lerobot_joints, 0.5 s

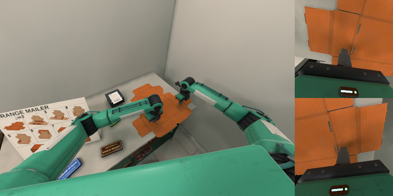R joints 42 49 -50 93 60 -92 6, 587 -356 37, -1 -1 -100, 46 -89 1, 0. L joints 54 4 -79 93 54 -98 110, 458 -107 43, 0 0 -100, 46 -89 0, 0. Torso joints 744. Base. Head -9 49. Camera 133 -14 673, 65 -10 -75, -15 -99 0
{"right_j1.pos": 41.9, "right_j2.pos": 48.6, "right_j3.pos": -50.1, "right_j4.pos": 93.0, "right_j5.pos": 60.0, "right_j6.pos": -92.0, "right_j7.pos": 5.6, "right_grip.pos": 0, "left_j1.pos": 54.0, "left_j2.pos": 4.0, "left_j3.pos": -79.5, "left_j4.pos": 93.5, "left_j5.pos": 54.1, "left_j6.pos": -98.3, "left_j7.pos": 110.5, "left_grip.pos": 0, "t1.pos": 744.5, "forward.pos": 0.0, "left.pos": 0.0, "turn_left.pos": 0.0, "pan.pos": -8.7, "tilt.pos": 48.6}

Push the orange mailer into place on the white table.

{"right_j1.pos": 40.6, "right_j2.pos": 47.7, "right_j3.pos": -50.5, "right_j4.pos": 90.3, "right_j5.pos": 59.2, "right_j6.pos": -89.3, "right_j7.pos": 4.1, "right_grip.pos": 0, "left_j1.pos": 53.0, "left_j2.pos": 4.0, "left_j3.pos": -81.9, "left_j4.pos": 90.7, "left_j5.pos": 52.4, "left_j6.pos": -94.5, "left_j7.pos": 109.1, "left_grip.pos": 0, "t1.pos": 744.5, "forward.pos": 0.0, "left.pos": 0.0, "turn_left.pos": 0.0, "pan.pos": -8.7, "tilt.pos": 48.6}
